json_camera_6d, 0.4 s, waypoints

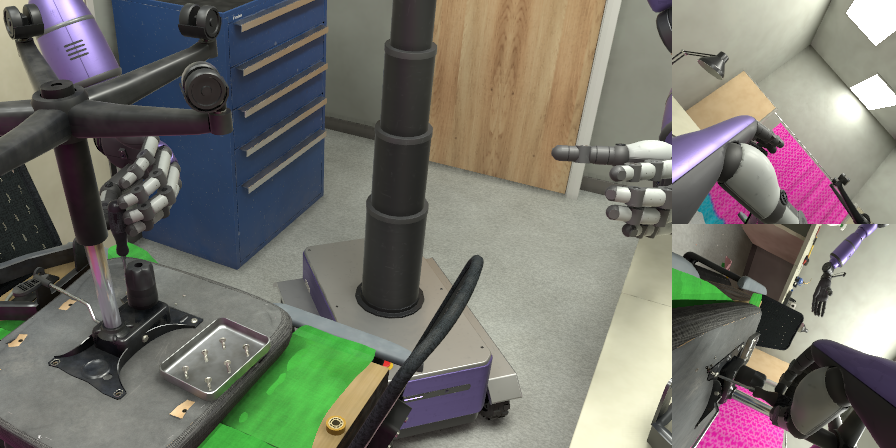R -392 -6 1348, -17 65 -74, 98 2 -21, 27, tips 26 55 217, 37 106 219, 8 110 219, -21 105 212, -48 107 191. L 412 -93 1187, -99 -5 -16, -14 -30 94, 168, tips 26 18 216, 37 -182 218, 7 -183 219, -22 -184 213, -49 -181 180. Camera 1605, 2 -86 -52
{"right": {"position": [-0.392, -0.006, 1.348], "rotation": [0.120, 0.759, 0.641, 0.977, 0.023, -0.211], "gripper": 0.027, "thumb": [0.026, 0.055, 0.217], "index": [0.037, 0.106, 0.219], "middle": [0.008, 0.110, 0.219], "ring": [-0.021, 0.105, 0.212], "little": [-0.048, 0.107, 0.191]}, "left": {"position": [0.412, -0.093, 1.187], "rotation": [0.094, -0.954, -0.285, -0.139, -0.296, 0.945], "gripper": 0.168, "thumb": [0.026, 0.018, 0.216], "index": [0.037, -0.182, 0.218], "middle": [0.007, -0.183, 0.219], "ring": [-0.022, -0.184, 0.213], "little": [-0.049, -0.181, 0.180]}}

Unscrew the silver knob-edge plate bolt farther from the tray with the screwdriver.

{"right": {"position": [-0.392, -0.015, 1.344], "rotation": [0.126, 0.761, 0.637, 0.965, 0.054, -0.255], "gripper": 0.012, "thumb": [0.030, 0.083, 0.209], "index": [0.036, 0.087, 0.212], "middle": [0.008, 0.104, 0.217], "ring": [-0.022, 0.102, 0.211], "little": [-0.048, 0.107, 0.191]}, "left": {"position": [0.411, -0.093, 1.187], "rotation": [0.094, -0.954, -0.285, -0.139, -0.296, 0.945], "gripper": 0.168, "thumb": [0.026, 0.018, 0.216], "index": [0.037, -0.182, 0.218], "middle": [0.007, -0.183, 0.219], "ring": [-0.022, -0.184, 0.213], "little": [-0.049, -0.181, 0.180]}}
